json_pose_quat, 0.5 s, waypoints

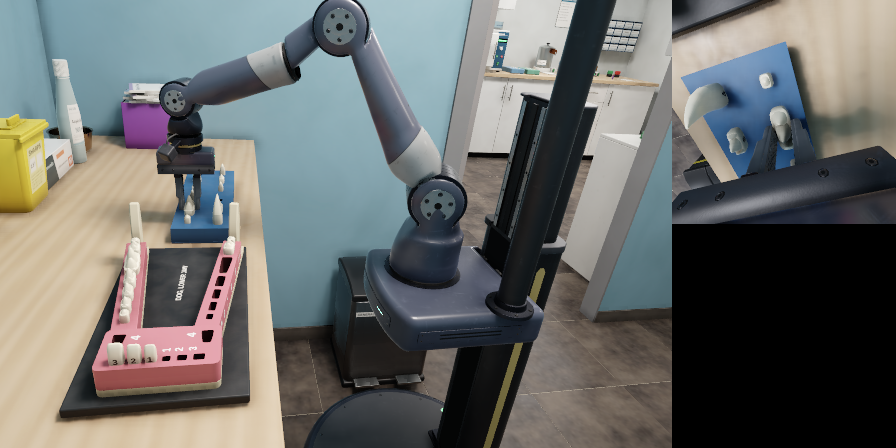R 550 -156 51, -1 0 -100, 100 -2 -1, 20. Base. Camera 457 803 453, -22 -88 -42, -98 20 8
{"arm": {"position": [0.550, -0.156, 0.051], "rotation": [0.001, -0.713, -0.702, 0.004], "gripper": 0.020}, "base": [0.000, 0.000, 0.000]}

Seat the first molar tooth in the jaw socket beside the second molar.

{"arm": {"position": [0.549, -0.154, 0.089], "rotation": [0.000, -0.712, -0.702, 0.002], "gripper": 0.000}}
